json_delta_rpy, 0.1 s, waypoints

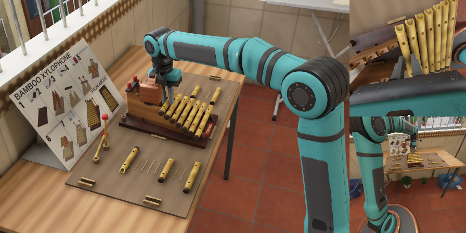R 598 -470 897, -12 2 -99, -97 20 12, 17. Camera 432 609 1646, 10 -79 -60, -99 -13 0

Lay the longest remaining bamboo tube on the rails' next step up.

{"arm": {"position": {"x": 0.4, "y": 0.1, "z": 0.8}, "grip": 0.25}}
